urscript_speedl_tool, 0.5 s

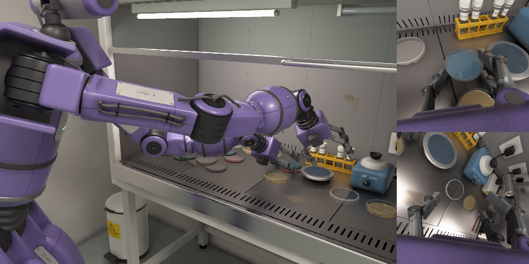R 425 404 1021, 59 77 24, 80 -52 -30, 102. L 350 535 1270, 69 62 37, 62 -25 -75, 81. Camera 566, 0 30 95, 100 0 0

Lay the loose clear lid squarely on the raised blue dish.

speedl(in_tool([0.000, 0.000, 0.000, 0.00, 0.00, 0.00]), a=5) # right
rq_move(52) # right
speedl(in_tool([0.004, 0.001, -0.008, 0.00, 0.00, 0.00]), a=5) # left
rq_move(68) # left
